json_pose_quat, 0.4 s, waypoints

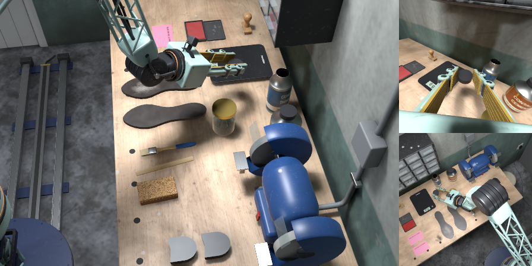R 908 240 160, 79 41 -47, 46 -89 -1, 47. Camera 662 -812 1189, 8 61 -79, 99 -14 -1
{"arm": {"position": [0.908, 0.240, 0.160], "rotation": [0.124, -0.832, -0.201, -0.502], "gripper": 0.047}}

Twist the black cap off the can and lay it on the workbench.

{"arm": {"position": [0.868, 0.233, 0.078], "rotation": [0.047, -0.854, -0.077, -0.512], "gripper": 0.036}}
